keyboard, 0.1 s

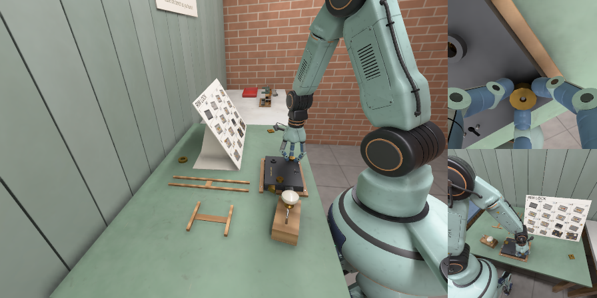R 267 474 739, 0 100 0, 98 0 21, 23, tips 0 -19 147, 17 10 147, -18 11 148. Base. Camera 524, -3 49 87, 100 6 0

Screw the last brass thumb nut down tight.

> x17 thumb 0 5 -4 index -7 -4 -5 middle 10 -6 -6
